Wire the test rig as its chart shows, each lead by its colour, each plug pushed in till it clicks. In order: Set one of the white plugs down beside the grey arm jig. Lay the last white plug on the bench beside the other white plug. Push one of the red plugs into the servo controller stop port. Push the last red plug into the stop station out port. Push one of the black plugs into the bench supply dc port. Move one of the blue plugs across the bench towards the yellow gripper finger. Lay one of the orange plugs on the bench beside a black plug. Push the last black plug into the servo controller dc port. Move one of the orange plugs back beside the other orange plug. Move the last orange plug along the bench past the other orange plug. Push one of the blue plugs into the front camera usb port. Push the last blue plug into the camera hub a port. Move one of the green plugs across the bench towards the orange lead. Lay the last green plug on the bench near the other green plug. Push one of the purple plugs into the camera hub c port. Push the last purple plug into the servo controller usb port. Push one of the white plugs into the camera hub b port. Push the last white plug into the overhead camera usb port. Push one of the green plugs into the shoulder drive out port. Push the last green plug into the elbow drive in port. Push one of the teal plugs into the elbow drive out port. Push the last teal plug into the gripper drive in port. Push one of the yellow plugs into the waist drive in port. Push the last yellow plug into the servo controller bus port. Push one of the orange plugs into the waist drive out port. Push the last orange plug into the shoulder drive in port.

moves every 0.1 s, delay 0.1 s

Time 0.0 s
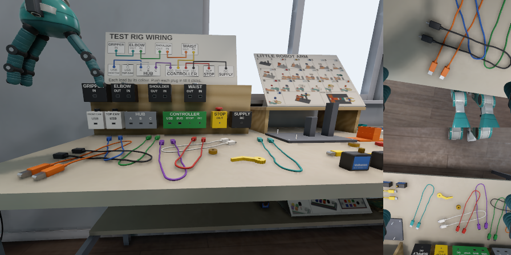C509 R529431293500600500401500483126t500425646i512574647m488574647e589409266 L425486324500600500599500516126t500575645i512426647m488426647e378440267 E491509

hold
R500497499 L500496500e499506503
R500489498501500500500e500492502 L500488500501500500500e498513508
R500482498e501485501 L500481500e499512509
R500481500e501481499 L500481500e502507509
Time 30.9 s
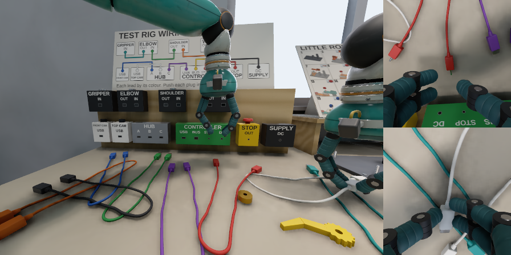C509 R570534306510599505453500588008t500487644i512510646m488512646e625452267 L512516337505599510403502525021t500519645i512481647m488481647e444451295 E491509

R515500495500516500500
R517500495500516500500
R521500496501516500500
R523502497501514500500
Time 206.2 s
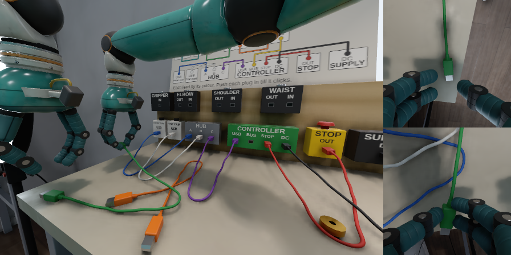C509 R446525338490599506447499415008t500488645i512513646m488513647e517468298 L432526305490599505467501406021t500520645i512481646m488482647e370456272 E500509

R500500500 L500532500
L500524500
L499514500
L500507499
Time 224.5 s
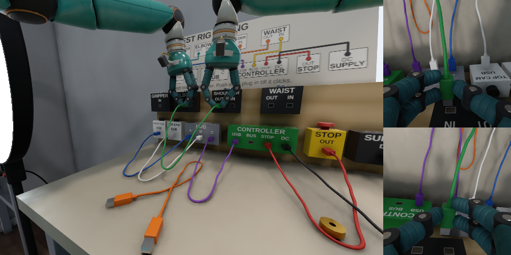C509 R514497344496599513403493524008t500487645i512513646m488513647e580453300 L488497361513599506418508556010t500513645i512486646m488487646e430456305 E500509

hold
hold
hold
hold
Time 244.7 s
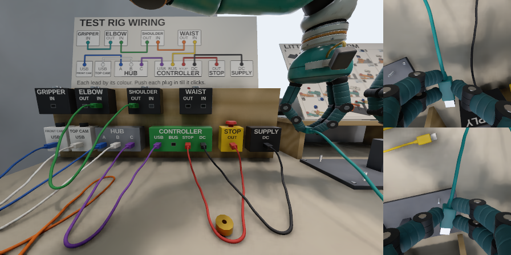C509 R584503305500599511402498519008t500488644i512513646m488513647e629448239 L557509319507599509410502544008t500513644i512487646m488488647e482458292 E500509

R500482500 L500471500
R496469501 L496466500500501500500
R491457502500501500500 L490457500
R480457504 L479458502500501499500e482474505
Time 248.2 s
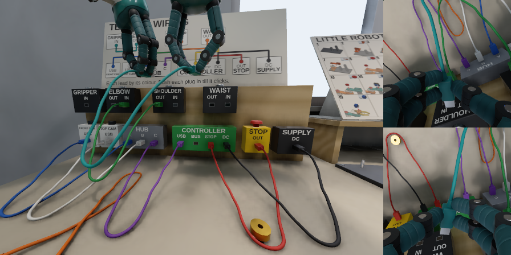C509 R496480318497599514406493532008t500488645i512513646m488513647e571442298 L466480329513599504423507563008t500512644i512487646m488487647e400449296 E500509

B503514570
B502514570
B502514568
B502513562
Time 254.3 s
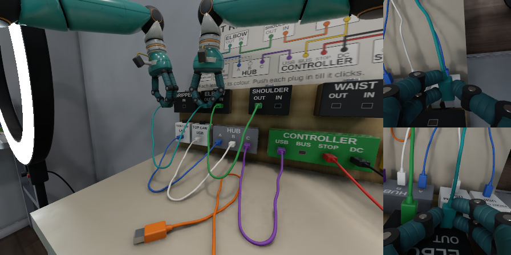C509 R506497355496599511405493529008t500488644i512513646m488513647e566455304 L473498360513599504423507563008t500512644i512487646m488487647e417458304 E500509

R507501512
R508501514
R509501515
R501501502501501500500
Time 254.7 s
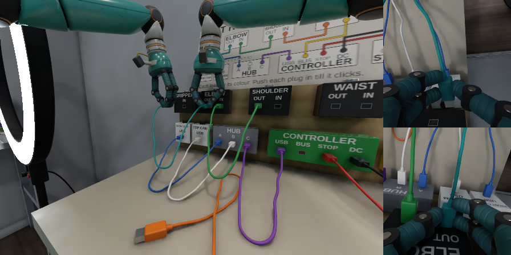C509 R507497355496599510404493528008t500488644i512513646m488513647e566455305 L473498360513599505423507564008t500512644i512487646m488487647e417458304 E500509

hold
hold
R502501503
hold
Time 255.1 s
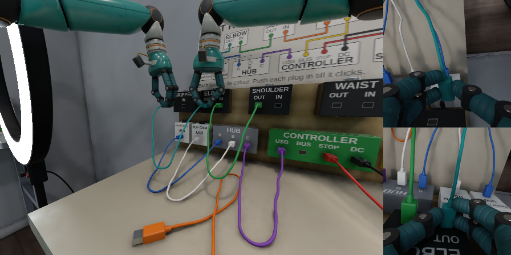C509 R506497354496599510404493528008t500488644i512513646m488513647e566455304 L473498360513599504423507563008t500512644i512487646m488487647e416458304 E500509

hold
hold
hold
hold
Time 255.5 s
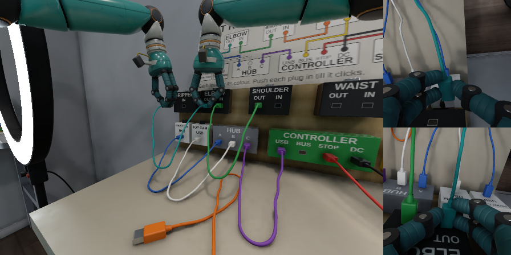C509 R506497354496599511404493528008t500488644i512513646m488513647e566455304 L473498360513599504423507563008t500512644i512487646m488487647e416458304 E500509

hold
hold
hold
R501500503501501499500t500525486i500480491m500479490
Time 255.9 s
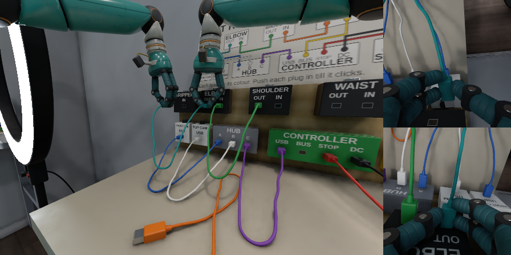C509 R506497354496599511404493528008t500488644i512513646m488513647e566455304 L473498360513599504423507563008t500512644i512487646m488487647e416458304 E500509

R500499502t500515492i500488495m500487494
R498494498t500500499i500500499m500499498
R497488493t500493501i500505501m500505500 L502500501
R499484487t500492501i500506501m500506500 L510500501
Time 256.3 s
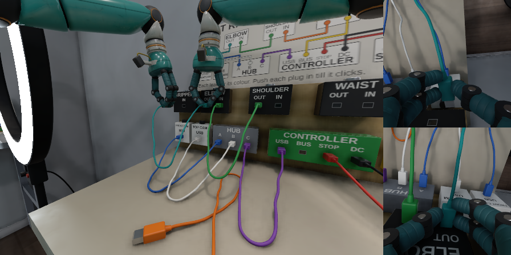C509 R506496354497599511405494529009t500487645i512513646m488514647e566455304 L473498360513599504423507563008t500512644i512487646m488487647e416458304 E500509

R504486485 L519500501
R508493489t500497500m500503500 L521500502
R509498494i500501500 L518500503
L510500502
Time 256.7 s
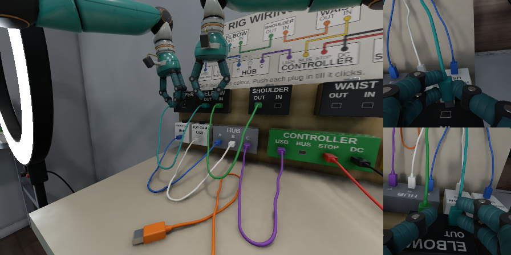C509 R508491348497599512405493529022t500480645i512519647m488519646e569452303 L480498360513599504423507564008t500512644i512487646m488487647e422458305 E500509

R501500499 L503500500
hold
hold
hold
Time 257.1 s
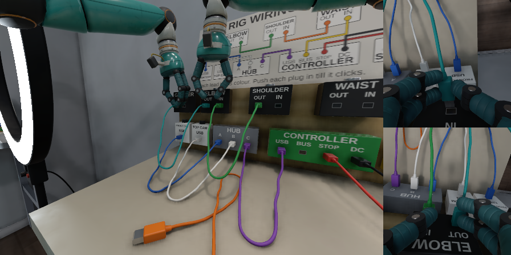C509 R509491348497599512405493529021t500480645i512519647m488519646e571452302 L482498361513599504423507563008t500512644i512487646m488487647e425458305 E500509

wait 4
L501500501500501500500
L501500503500502500500
L502500504500503501500
L502501504499503501500
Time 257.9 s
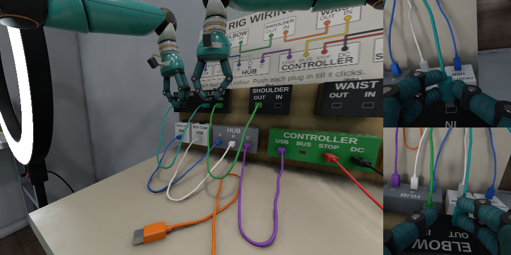C509 R509491348497599512405493529021t500480645i512519647m488519646e571452302 L482498361513599504424507565008t500512644i512487646m488487647e426458305 E500509

L502501504499502500500
L502500504500501500500
L502499504
L503500504
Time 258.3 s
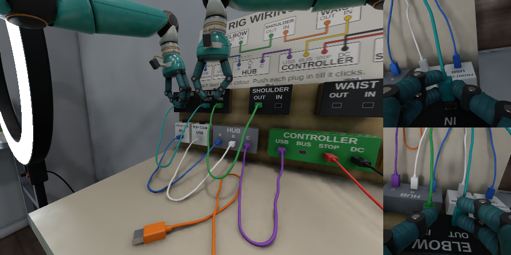C509 R509491348497599512405493529021t500480645i512519647m488519646e571452302 L483498363512599503426507567008t500512644i512487646m488487647e429458306 E500509

L503500505
L503500506t500480489i500516493m500519491
L504500506t500477488i500518492m500522490
L504500506t500475486i500520491m500524489
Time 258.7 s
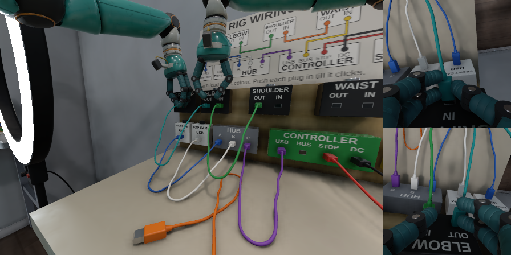C509 R509490348497599512405493529021t500480645i512519647m488519646e571452302 L484498365512599502426507567008t500512644i512487646m488487647e432457306 E500509

L504500507t500474485m500524488
L505501508
L506501509
L505500508
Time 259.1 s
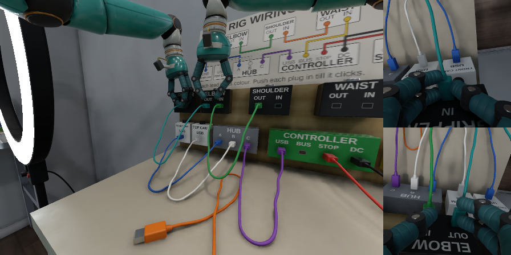C509 R509490348497599512405493529021t500480645i512519647m488519646e571453302 L485498366512599502426507567007t500512644i512487646m488487647e436457306 E500509

L506500510
L507501511
L501501502500500500500
L502501501501500499500
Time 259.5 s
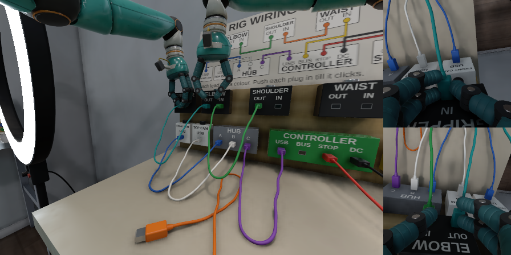C509 R509490348497599512405493529021t500480645i512519647m488519646e571453303 L485498367511599501427508567007t500511644i512487646m488487647e439457306 E500509

hold
hold
L503501503
hold
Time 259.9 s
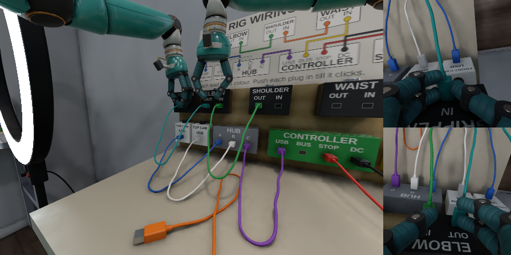C509 R509490348497599512405493529021t500480645i512519647m488519646e571453303 L485498366512599501427508567007t500511644i512487646m488487647e437457306 E500509

hold
hold
L503501503501499500500
L503500502t500476486
L502500502502500499500t500483491i500515494m500518492
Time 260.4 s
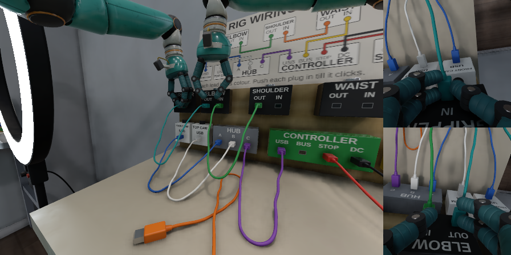C509 R509490348497599512405493529021t500480645i512519647m488519646e571452302 L485498366511599501426508567007t500511644i512487646m488487647e437457306 E500509

L501498501t500496498i500503498m500505497
L498492495t500507501i500496500m500496499
R501500500500499500500 L495484487500498500500t500508502i500494501m500495500
R505500494500494500500 L496478479500492500500t500507501i500493501m500494500
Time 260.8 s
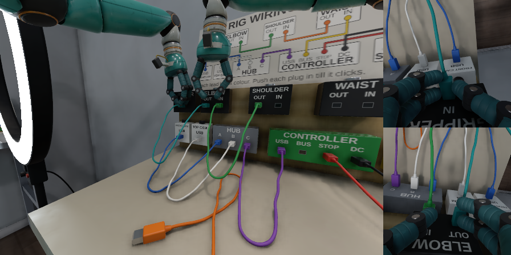C509 R509491348497599512405493529021t500480645i512519647m488519646e571452302 L484497365512599503426507567010t500514644i512487645m488486646e433457306 E500509

R511500487500487500500 L501480474500486500500t500504501i500496501m500496501
R517500483500481499500 L506489468500479500500t500501500i500499500
R519501481499477499500 L510497464500474500500
R519500480499475500500 L511501462499472500500e484497496
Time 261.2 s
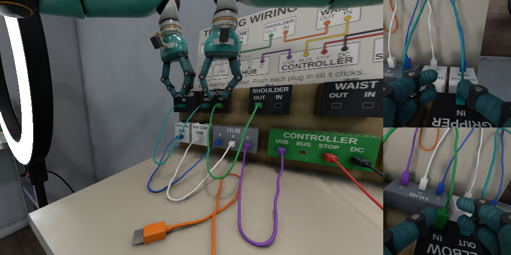C509 R514491342495599511400494507021t500480645i512519647m488519646e577453301 L485489352511599507412506546022t500520646i512481646m488481647e424454304 E500509

R519500480499475500500 L511501461499471499500m500501500
R519500480500476499500 L512501461499471500500
R518500481500476499500 L514502462499471500500
R517500482500475499500 L515501462499471500500
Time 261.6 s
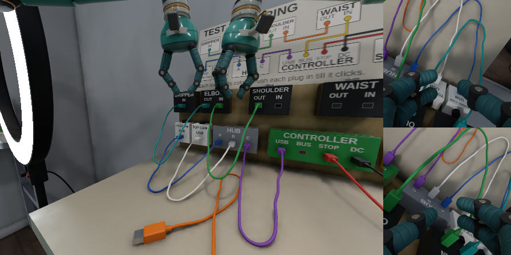C509 R522491333492599509405495469021t500480645i512519647m488519646e589455296 L490489335507599511400507505022t500520646i512481646m488482647e419453303 E500509

R516500482499475500500 L516501461499471500500
R515500482499475500500e517499489 L517501462499471500500
R514500482500475499500e509498493 L518501463499472500500e516482498
R513500482500475499500e515501490 L520502463499472500500e519476496
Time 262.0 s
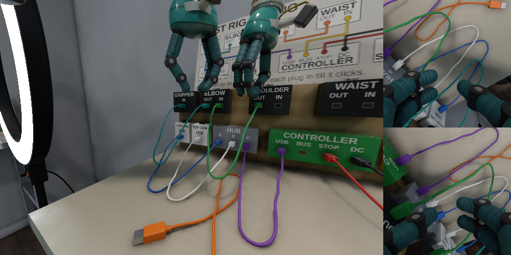C509 R529491325490599505424496436021t500480645i512519647m488519646e597456291 L497490318502599513408506462021t500520646i512481646m488482647e423450303 E500509

R512500483500476500500 L521505464499471500500e524482497
R512500482500476500500 L522508465499471500500e526491499
R511500482500475500500 L522510467499471500500e527494499
R511500482500475500500 L523514468499471500500e530495498
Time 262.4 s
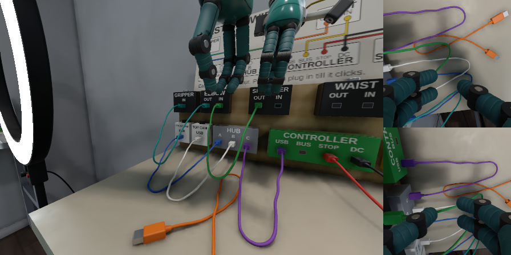C509 R534491317489599502453497412022t500480645i512519647m488519646e604457287 L507492302496599512432506427021t500520646i512481646m488482647e433442302 E500509

R510499482500475500500 L524516468499471500500
R510500481500475500500 L525518469499472500500
R509501480500476500500 L525521470499472499500
R509502480500476500500 L526523471499471499500
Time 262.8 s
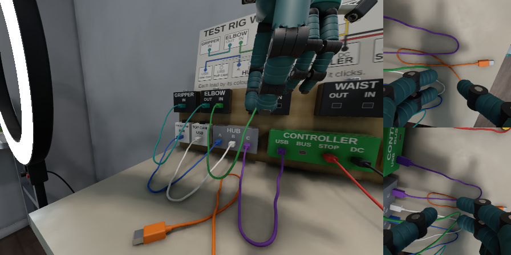C509 R539491308489599499489498401022t500480645i512519647m488519646e609458282 L517500288491599508469505405021t500520646i512481646m488482647e448441301 E500509

R508507481500477500500 L525523473499473500500
R506525486500483500500 L518517481499481500500
R503540492500490500500 L509511490499489499500
R501538496 L504506496500494499500
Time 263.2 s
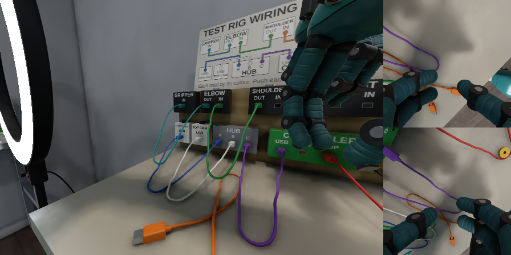C509 R542496302490599496517498401022t500480645i512519647m488519646e613461278 L526508279489599504501504400021t500520646i512481646m488482647e461444299 E500509

R500528498500498500500 L502503498
R500515499
hold
hold
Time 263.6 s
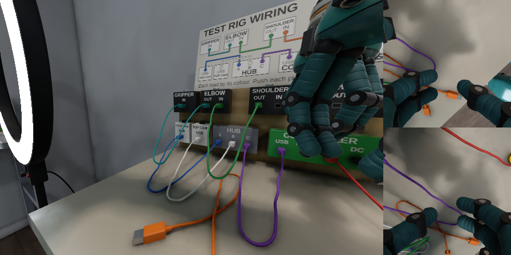C509 R542508300490599496522498402022t500480645i512519647m488519646e616467277 L527510277489599503506504400021t500520646i512481646m488482647e462444298 E500509

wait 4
L499500500
hold
hold
hold
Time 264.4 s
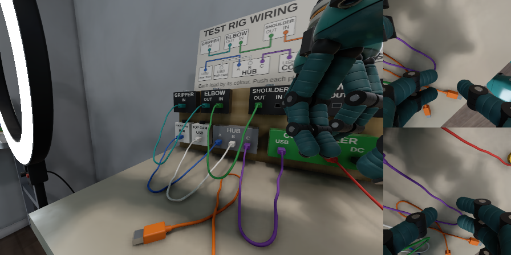C509 R542508300490599496521498402022t500480645i512519647m488519646e616467276 L527510277490599503506504400021t500520646i512481646m488482647e462444298 E500509

B499499499
B497495493
B495490486
R502500499 B492485478
B489481471
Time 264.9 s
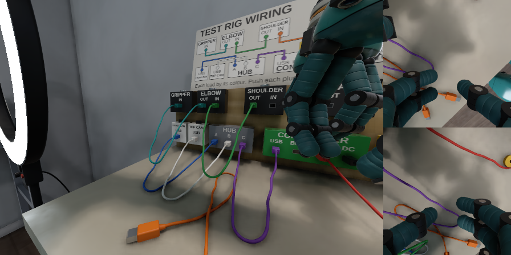C509 R542508300490599496521498402022t500480645i512519647m488519646e616467276 L527510277490599503506504400021t500520646i512481646m488482647e462444298 E500509

B487477465
B485473460
B483470455
B481467452
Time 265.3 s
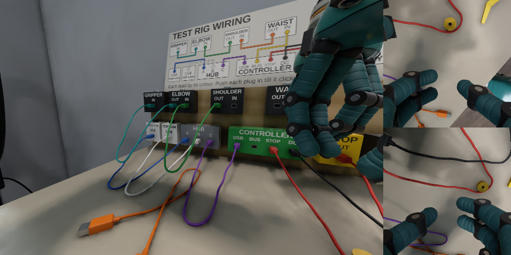C509 R542508300490599496521498402022t500480645i512519647m488519646e616467276 L527510277490599503506504400021t500520646i512481646m488482647e462444298 E500509

B480466449
B480465447
B480465447
B480465448
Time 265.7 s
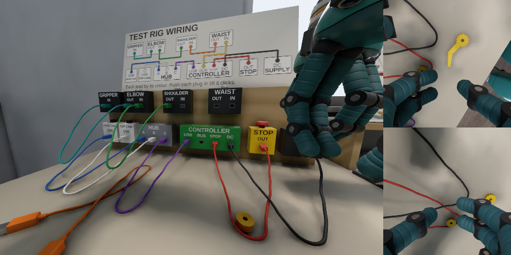C509 R542508300490599496521498402022t500480645i512519647m488519646e619467273 L527510277489599503506504400021t500520646i512481646m488482647e466444298 E500509

B481467450
B482469453
B483471457
B485474462
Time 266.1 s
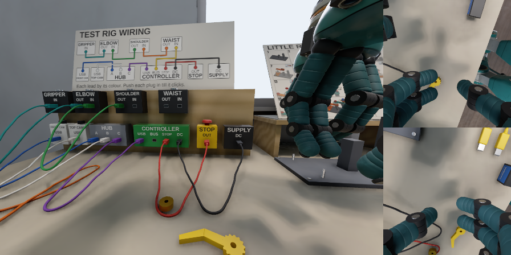C509 R542508300490599496521498402022t500480645i512519647m488519646e615467276 L527510277489599503506504400021t500520646i512481646m488482647e462444298 E500509

B488478468
B491483474
B493488481
B496493489
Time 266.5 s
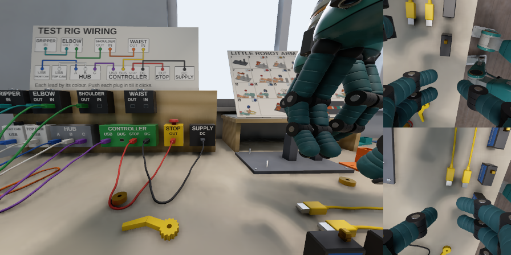C509 R542508300490599496521498402022t500480645i512519647m488519646e615467277 L527510277489599504506504400021t500520646i512481646m488482647e462444298 E500509

hold
hold
hold
hold
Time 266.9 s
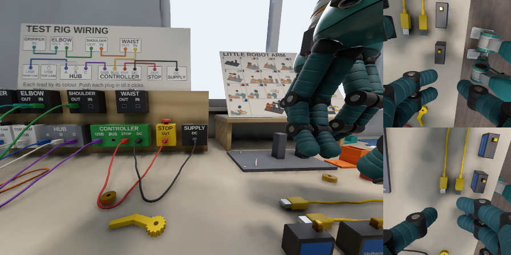C509 R542508300490599496521498402022t500480645i512519647m488519646e616467276 L527510277490599503506504400021t500520646i512481646m488482647e462444298 E500509

hold
R501508501500501500500 L500508500499501500500
R501517502500502500500 L498516501499503500500
R501520503500502500500 L498519501499503501500
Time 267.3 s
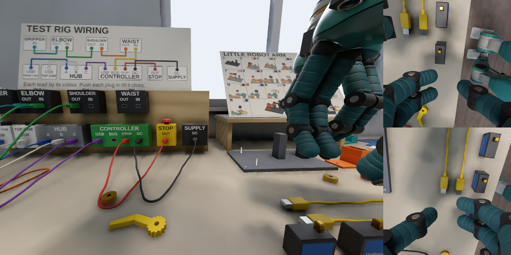C509 R542510301490599496521498402022t500480645i512519647m488519646e616467276 L527511277490599503505504400021t500520646i512481646m488482647e462445299 E500509

R501517502500502500500 L499516500499503501500
R501510501 L500510500
hold
hold
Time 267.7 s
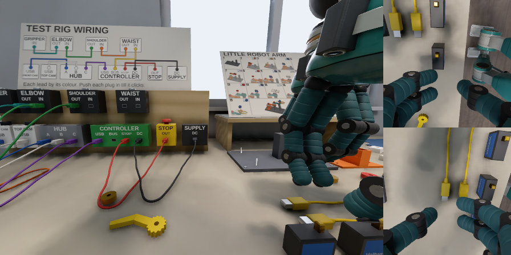C509 R543517301490599496518498402022t500480645i512519647m488519646e616470276 L526518277489599502501502400021t500520646i512481646m488482647e462450300 E500509

hold
R499511501
R499523501
R499530500
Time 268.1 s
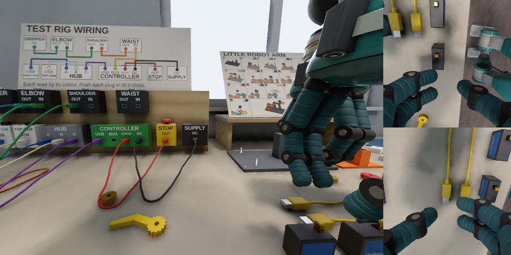C509 R542520302490599496518498402022t500480645i512519647m488519646e616471276 L526518277489599502501502400021t500520646i512481646m488482647e462450300 E500509

R500532500
R500532500
R500530499
R500522500
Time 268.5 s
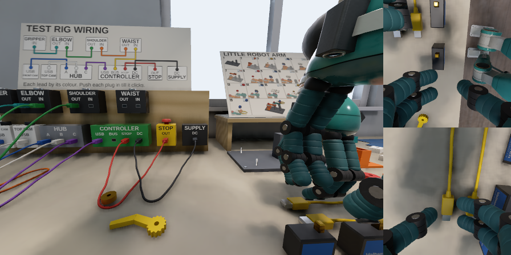C509 R542534302490599496518498402022t500480645i512519647m488519646e617478275 L526518277489599502501502400021t500520646i512481646m488482647e462450300 E500509

R500513500
R500506500
hold
hold
R500501500
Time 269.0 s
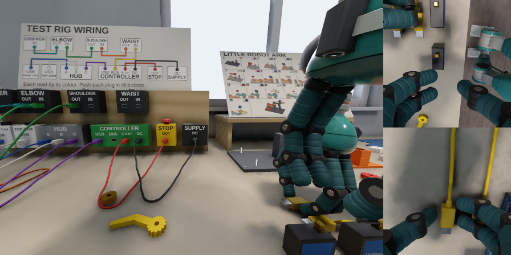C509 R542539302490599496518498402021t500480645i512518646m488519646e617482275 L526518277489599502501502400021t500520646i512481646m488482647e462450300 E500509

Rt500508497i500494498m500494498
Rt500518492i500486495m500486495
Rt500526487i500479492m500479492
Rt500520491i500484494m500484494
R500495501t500513495i500489496m500488496
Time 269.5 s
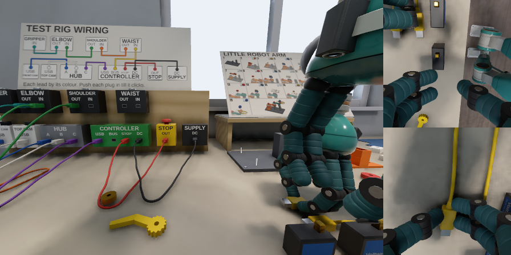C509 R542539302490599496518498402008t500488642i512513644m488514645e617482275 L526518277489599502501502400021t500520646i512481646m488482647e462450300 E500509

R501487504500501501500t500513495i500489496
R503481513501502501500t500514494i500488495m500487495 L505501503500500499500
R507479525502504500500 L513502509500499498500
R510482534501506500500e497489505 L524504515500499497500
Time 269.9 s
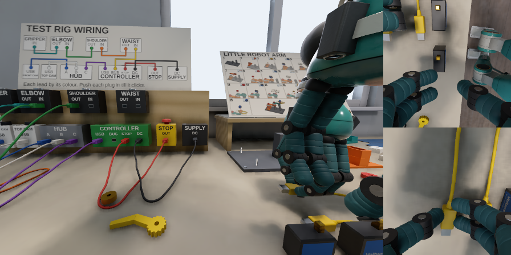C509 R543533306489599498516499401008t500488643i512513645m488514645e617479275 L528518278490599502502502400021t500520646i512481646m488482647e462450300 E500509

R513487539500507500500 L535506522501499496500
R514492540500507500500 L540507525501498496500
R515494540501506500500t500516493i500486495m500485495 L541508526501498495500
R513495535501505499500t500515493i500487495m500486495 L536507523502498495500
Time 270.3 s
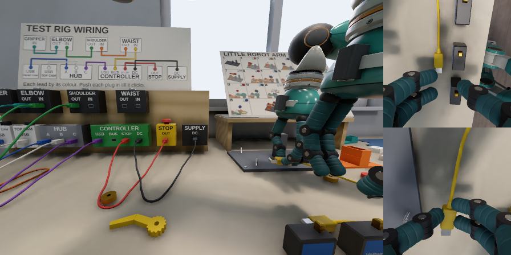C509 R549528323489599499506499400008t500488643i512513645m488514645e615477278 L543521288495600502504503400021t500520646i512481646m488482647e471454297 E500509

R510496526501504499500 L527504517502499496500
R506498516500503500500 L517502510501499497500e512500493
R502499507 L508501504e504499497
L502500501
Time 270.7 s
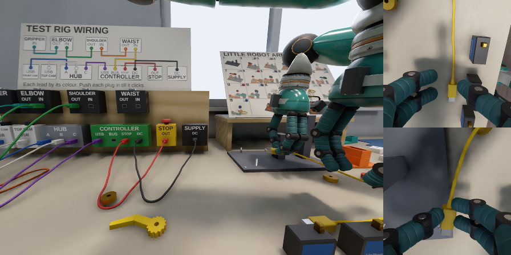C509 R553526333489599499500499400008t500488643i512513645m488514646e612477281 L553523294499600504507504400021t500520646i512481646m488482647e479457293 E500509

R500500499501500499500
R500499500
hold
hold
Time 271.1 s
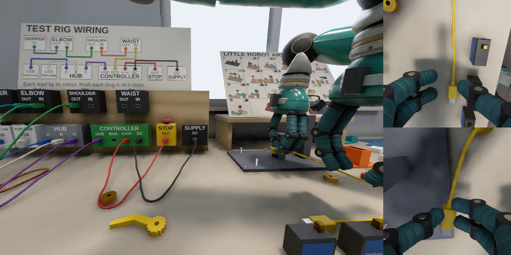C509 R553526333489599500500500400008t500488643i512513645m488514646e612477281 L554522295500600504506504400021t500520646i512481646m488482647e479457293 E500509

L499511500
L499522501
L500525500
L500524500
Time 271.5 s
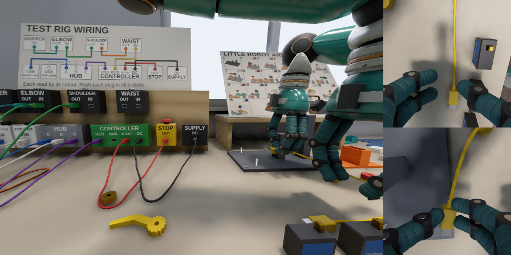C509 R553526333489599500500500400008t500488643i512513645m488514646e612477281 L553528295500600504507504400021t500520646i512481646m488482647e479460294 E500509

L500522500
L500521500
L499516504
L497511508
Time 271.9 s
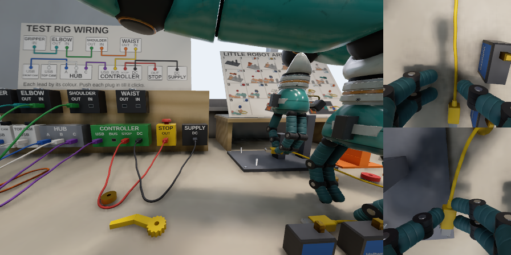C509 R553526333489599500500500400008t500488643i512513645m488514646e612477281 L553538295500600504506504400021t500520646i512481646m488482647e480466294 E500509

L495505512e497499502
L493502515e494499504
L492501516e493501505
L493499514e493500504
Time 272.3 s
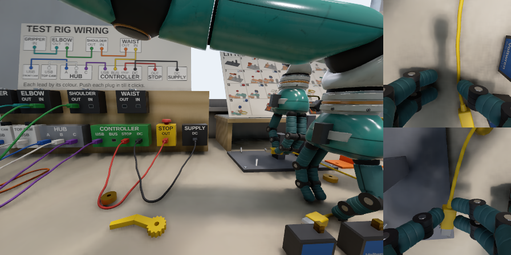C509 R553526333489599500500500400008t500488643i512513645m488514646e612476281 L551540300500600504507504400022t500520645i512481646m488482647e478467295 E500509

L495491509t500499500
L496482501500500501500
L491475492500499504500
L485472485499498507500
